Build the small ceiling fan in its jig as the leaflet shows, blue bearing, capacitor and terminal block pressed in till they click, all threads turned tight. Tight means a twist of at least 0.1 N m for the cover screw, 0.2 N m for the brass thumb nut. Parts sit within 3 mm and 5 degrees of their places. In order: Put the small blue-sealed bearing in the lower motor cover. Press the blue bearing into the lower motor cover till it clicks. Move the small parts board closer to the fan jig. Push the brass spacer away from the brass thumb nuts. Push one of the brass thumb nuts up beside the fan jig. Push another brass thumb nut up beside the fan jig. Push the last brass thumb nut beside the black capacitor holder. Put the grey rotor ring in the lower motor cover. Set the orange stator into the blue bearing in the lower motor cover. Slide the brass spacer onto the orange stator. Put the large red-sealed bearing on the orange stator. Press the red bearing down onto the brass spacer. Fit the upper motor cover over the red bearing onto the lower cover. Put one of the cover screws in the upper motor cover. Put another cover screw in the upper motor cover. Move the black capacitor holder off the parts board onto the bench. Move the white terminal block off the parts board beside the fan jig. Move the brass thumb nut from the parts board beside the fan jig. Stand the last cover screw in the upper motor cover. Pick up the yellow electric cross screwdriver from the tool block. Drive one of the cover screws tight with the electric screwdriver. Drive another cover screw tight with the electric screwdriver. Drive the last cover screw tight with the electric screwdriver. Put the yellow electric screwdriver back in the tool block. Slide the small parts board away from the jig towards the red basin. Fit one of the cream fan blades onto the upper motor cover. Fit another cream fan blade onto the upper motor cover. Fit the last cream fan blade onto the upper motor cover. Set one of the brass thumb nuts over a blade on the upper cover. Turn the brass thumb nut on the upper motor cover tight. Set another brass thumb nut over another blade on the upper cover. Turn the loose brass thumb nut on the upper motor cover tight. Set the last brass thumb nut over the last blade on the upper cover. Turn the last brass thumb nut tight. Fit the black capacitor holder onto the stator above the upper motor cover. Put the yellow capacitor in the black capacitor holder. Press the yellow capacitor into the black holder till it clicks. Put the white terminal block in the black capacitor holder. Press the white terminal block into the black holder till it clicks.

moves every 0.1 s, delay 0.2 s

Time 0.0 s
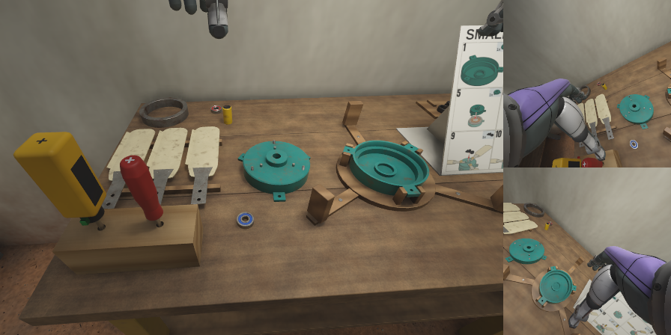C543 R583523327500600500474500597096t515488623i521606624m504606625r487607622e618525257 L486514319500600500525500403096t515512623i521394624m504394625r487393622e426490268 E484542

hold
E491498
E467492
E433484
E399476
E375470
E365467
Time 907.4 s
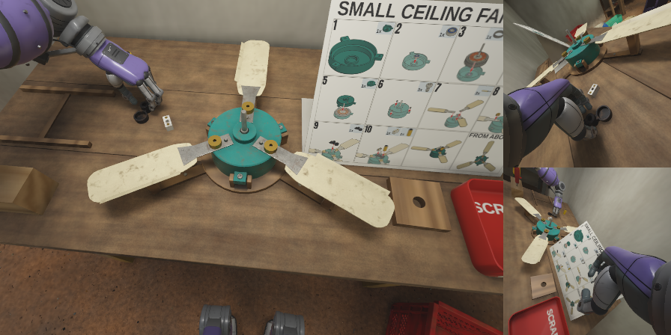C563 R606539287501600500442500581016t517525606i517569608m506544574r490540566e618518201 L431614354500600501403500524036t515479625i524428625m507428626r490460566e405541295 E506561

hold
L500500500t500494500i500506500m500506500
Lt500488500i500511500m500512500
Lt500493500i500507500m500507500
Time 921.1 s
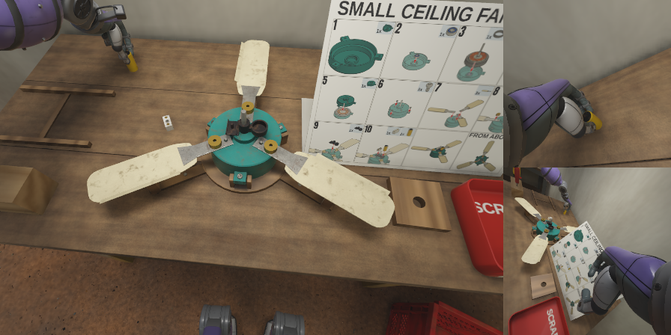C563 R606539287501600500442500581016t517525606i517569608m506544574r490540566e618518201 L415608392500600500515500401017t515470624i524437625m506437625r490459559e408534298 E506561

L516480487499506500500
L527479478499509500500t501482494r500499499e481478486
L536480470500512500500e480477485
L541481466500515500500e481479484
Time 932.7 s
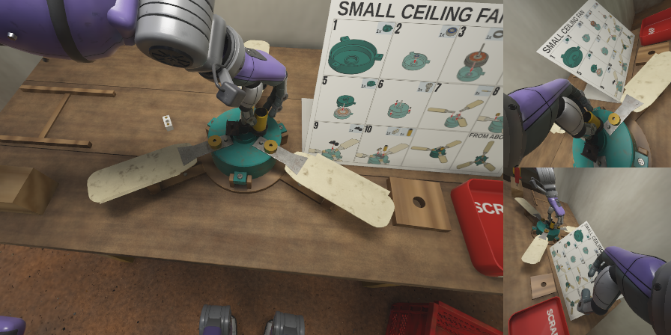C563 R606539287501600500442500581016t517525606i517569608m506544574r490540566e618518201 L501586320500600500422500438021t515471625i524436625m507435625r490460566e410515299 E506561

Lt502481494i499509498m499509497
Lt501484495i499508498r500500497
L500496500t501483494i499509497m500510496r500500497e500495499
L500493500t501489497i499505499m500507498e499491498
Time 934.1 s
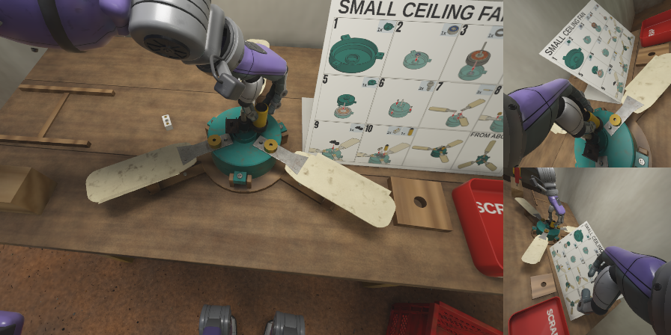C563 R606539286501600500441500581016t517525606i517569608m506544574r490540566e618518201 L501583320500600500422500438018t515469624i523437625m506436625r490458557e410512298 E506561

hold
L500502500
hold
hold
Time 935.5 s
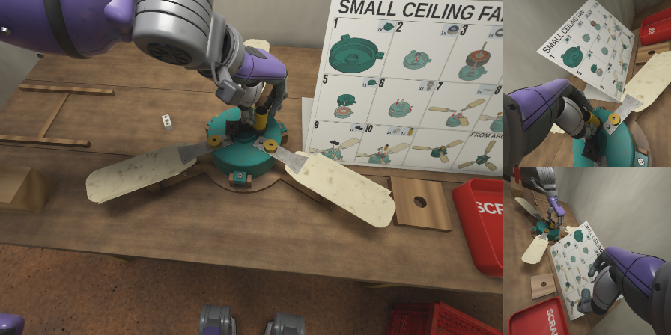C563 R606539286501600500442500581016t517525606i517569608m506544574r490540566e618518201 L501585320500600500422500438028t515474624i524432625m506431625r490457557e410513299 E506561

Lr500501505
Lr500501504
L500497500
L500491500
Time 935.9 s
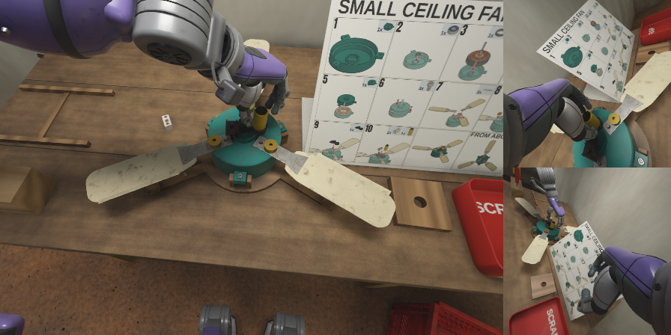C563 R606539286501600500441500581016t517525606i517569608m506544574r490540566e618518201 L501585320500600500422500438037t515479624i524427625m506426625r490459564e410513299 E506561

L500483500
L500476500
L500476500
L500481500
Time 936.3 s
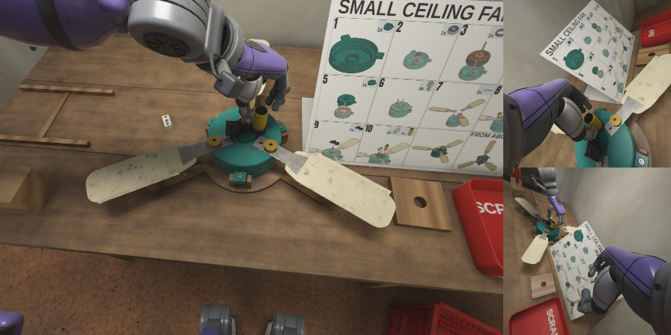C563 R606539286501600500441500581016t517525606i517569608m506544574r490540566e618518201 L501582320500600500422500438038t515479624i524427625m506426625r490460566e410511298 E506561

L500488500
L500494500
hold
hold
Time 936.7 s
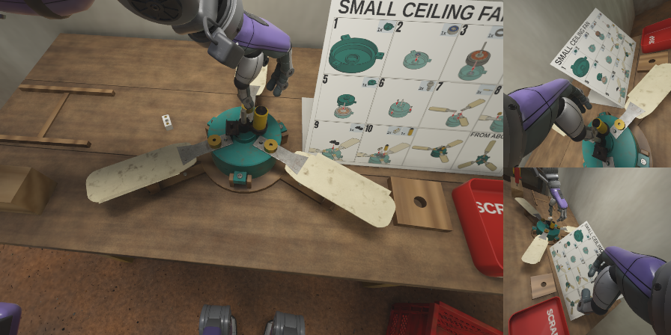C563 R606539286501600500441500581016t517525606i517569608m506544574r490540566e618518201 L501573320500600500422500438038t515479624i524427625m506426625r490460566e409507296 E506561

hold
Lt500501500i500498500m500501500
Lt500508502i499490502m499510495
Lt500519501i496479501m499522479
Lt500527499i495473499m500527461
Lt500525497i494478496m501518457
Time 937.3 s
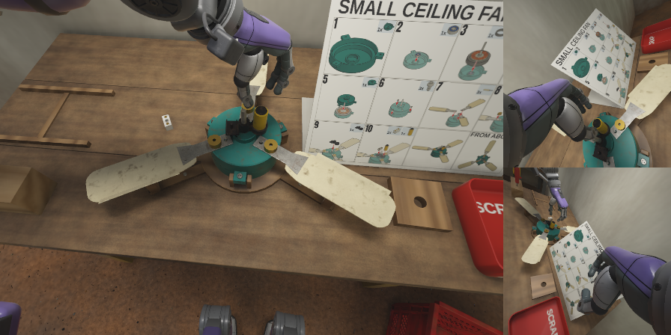C563 R606539286501600500441500581016t517525606i517569608m506544574r490540566e618518201 L501573320500600500422500438040t515481625i524424626m506429624r490460566e409507296 E506561

Li495488497m501507472
Lm501502491
Lm500500497
Lm500500498
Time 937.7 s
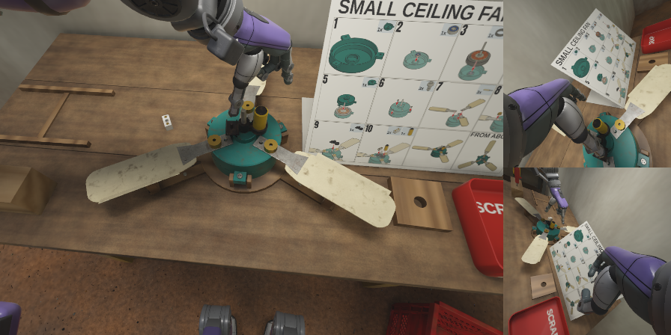C563 R606539286501600500441500581016t517525606i517569608m506544574r490540566e618518201 L501573320500600500422500438069t515511623i517397625m506456578r490460566e409507296 E506561

L498502501500498499500t500490502i499505502
L493504503500494499500t500485502i499511502e496500498
L485508506500490500500t500485501i500511501
L476512509500485500500t500490500i500512500
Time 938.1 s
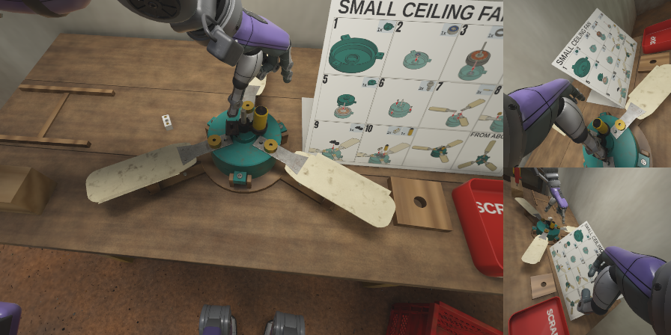C563 R606539286501600500441500581016t517525606i517569608m506544574r490540566e618518201 L500574320501600500423500436065t515507624i515398625m506456574r490460566e409507296 E506561

L469518511499479500500t500491500i500510500
L461520515500474500500t500488500i500512500
L455523517500470500500t500489500i500511500e483516490
L454524517500468500500t500499500i500501500e485514491
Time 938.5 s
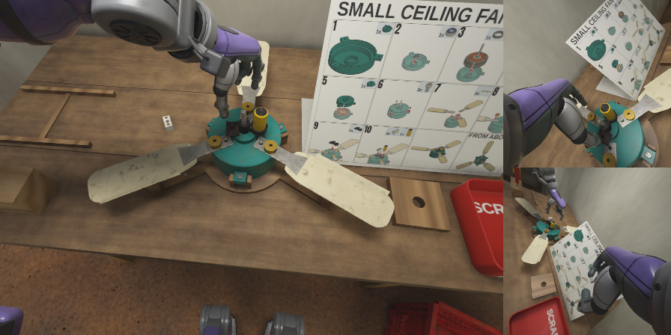C563 R606540287501600500441500581016t517525606i517569608m506544574r490540566e618518201 L490580325501600499441500419043t515492625i515413626m506457574r490460566e404511294 E506561

L453525518500467501500t501493499i501507499m500500498r500500499e487515491
L452525519500468501500t500499500i500504500m500499500r500500501e490517493
L452525519500468501500t500497500i500504500m500500501e491516494
L453524518500468500500t500495499i500506499m500500501r500501500e493513495
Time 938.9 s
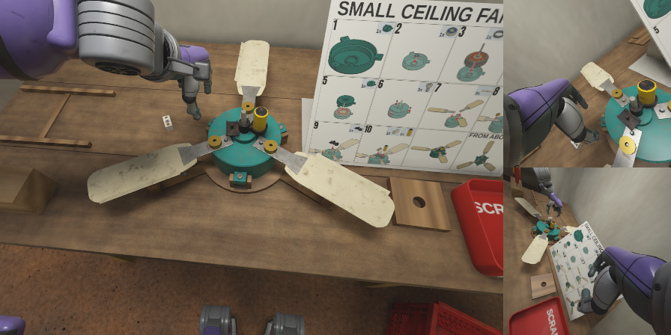C563 R606539286501600500442500581016t517525606i517569608m506544574r490540566e618518201 L471590332501600499483499402029t515484624i515422625m506456573r490460565e397517290 E506561

L459523515500472500500t500499500i499500500e497511498
L464521513501476501500t500501500i500499500
L474521510500482501500
L486520505500490500500i500499500r500499501
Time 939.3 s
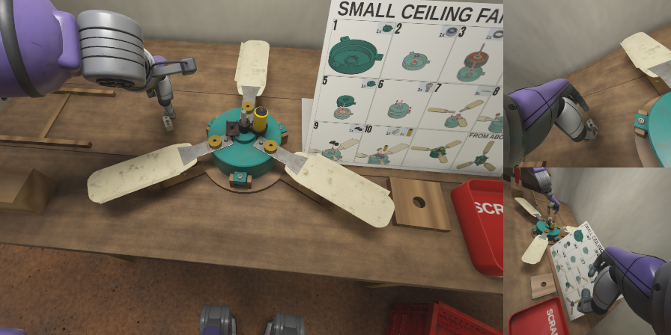C563 R606539286501600500442500581016t517525606i517569608m506544574r490540566e618518201 L452600340501600499525499403025t515481624i515426625m506456574r490460566e393523288 E506561

L495517502
hold
hold
L501500500
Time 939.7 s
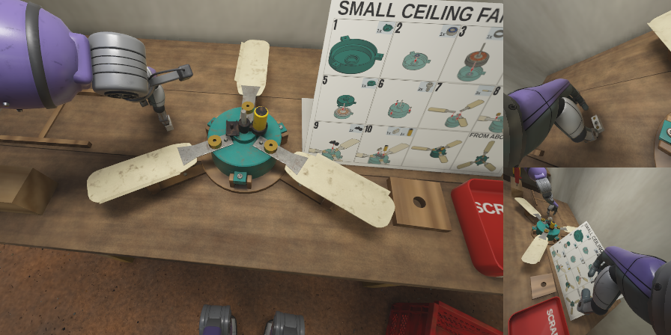C563 R606539286501600500442500581016t517525606i517569608m506544574r490540566e618518201 L447607342501600500538499407028t515483624i515424625m506456574r490460566e394527288 E506561

hold
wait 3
L500506501500500501500
L500512501
L499514501
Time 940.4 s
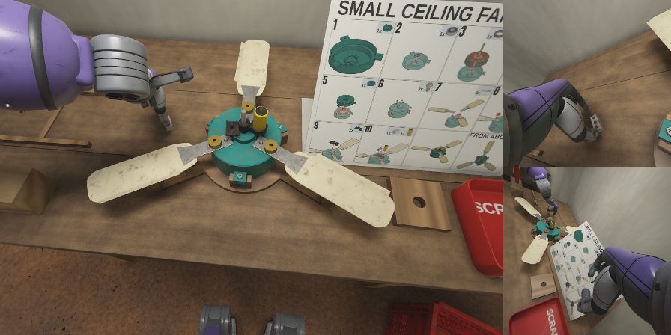C563 R606539286501600500441500581016t517525606i517569608m506544574r490540566e618518201 L447608342501600500537500407028t515483624i515424625m506456574r490459566e394528288 E506561

L499513500500501500500
L500510500
L500508500e502500502
L500504500
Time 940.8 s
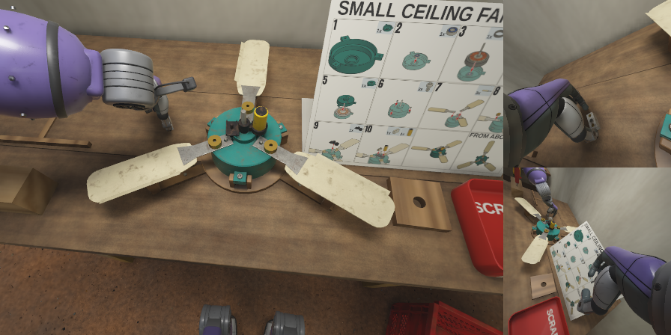C563 R606539286501600500441500581016t517525606i517569608m506544574r490540566e618518201 L447613342500600500537500407028t515483624i515424625m506456574r490459566e395530289 E506561

hold
hold
Lt500497500i500502500
Lt500491500i500508500
Lt500498500i500501500
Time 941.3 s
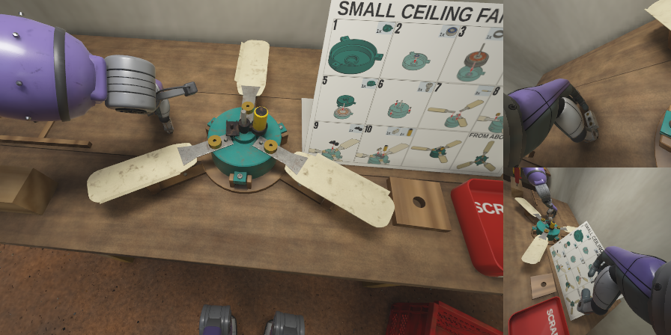C563 R606539287501600500441500581016t517525606i517569608m506544574r490540566e618518201 L447615342500600500536500407028t515483624i515424625m506456574r490459566e396531290 E506561

Lt500494499i500506499m500500499r500500498
Lt500497500i500503500m500500501r500500499
Lt500496500i500504500m500500501
Lt500499500i500501500m500500501
Lt500495499i500505499m500500498r500500499
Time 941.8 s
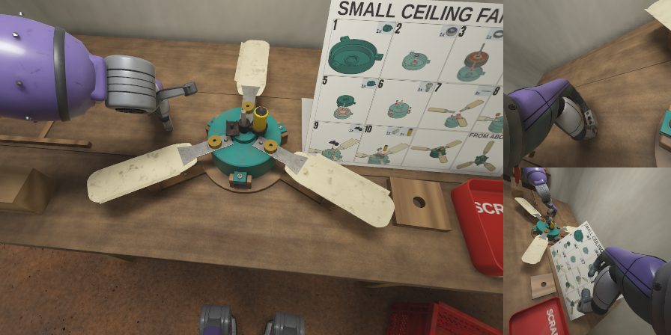C563 R606539287501600500442500581016t517525606i517569608m506544574r490540566e618518201 L447615342500600500536500407018t515476624i515429625m506456574r490459565e396531290 E506561

Lt500491498i501509498m500500497r500500497
Lt501490498i502510498m500500497
Lt501489498i502511498m500500497r500500497
Lm500500497r500500497
Lm500500497
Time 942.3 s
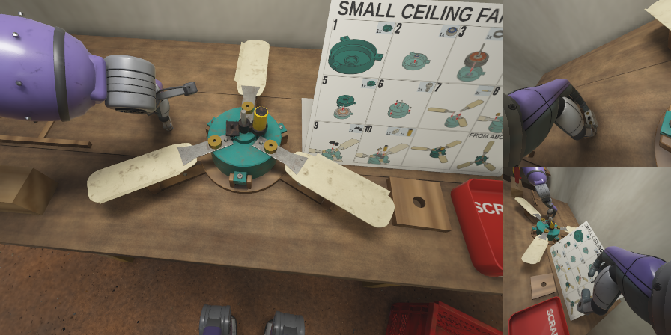C563 R606539287501600500442500581016t517525606i517569608m506544574r490540566e618518201 L447615342500600500536500407017t515475624i516431625m506456572r490459563e396531290 E506561

Lm500500497r500499497
hold
Lm500500497r500499497
L500496500
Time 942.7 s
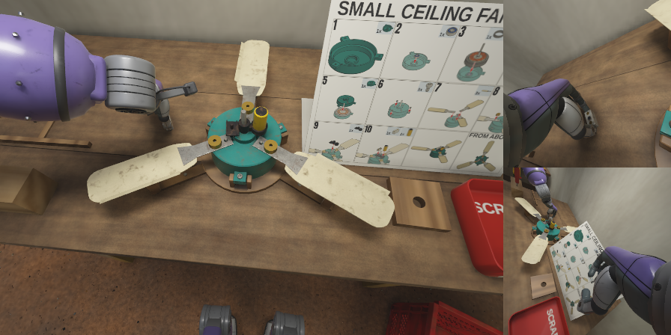C563 R606539287501600500442500581016t517525606i517569608m506544574r490540566e618518201 L447615342500600500536500407016t515475624i516431625m506456568r490459559e396531290 E506561

L500491500m500500497r500499498
L501483500
L503476499
L512471494500503500500t502489497m500499498
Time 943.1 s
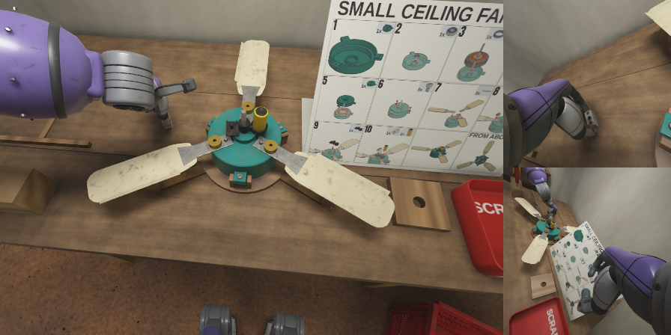C563 R606539287501600500441500581016t517525606i517569608m506544574r490540566e618518201 L447612342500600500536500407016t515475624i516431625m506456565r490458556e395530290 E506561

L523469488500506500500e504484503
L534471483500508500500
L539475481500509500500
L541478480500510500500
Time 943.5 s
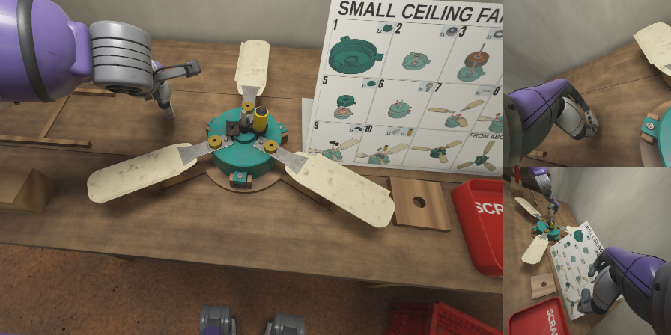C563 R606539286501600500441500581016t517525606i517569608m506544574r490540566e618518201 L453600339500600500531500405017t516475624i516430625m506455563r490457556e395525289 E506561

L542477479500510500500e521486515
L542477479499510500500e525484516
L540479480499510500500e524485514
L538480481499510500500e525487514
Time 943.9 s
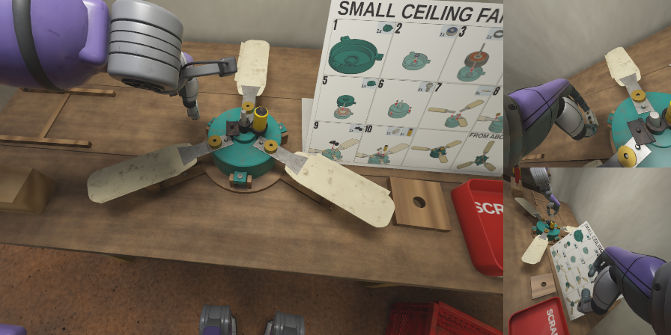C563 R606539287501600500441500581016t517525606i517569608m506544574r490540566e618518201 L470590330500600501518501402017t516475624i516430625m506455562r490457556e402520294 E506561

L535481483500509500500
L524495487500506500500
L512505494
L503508498
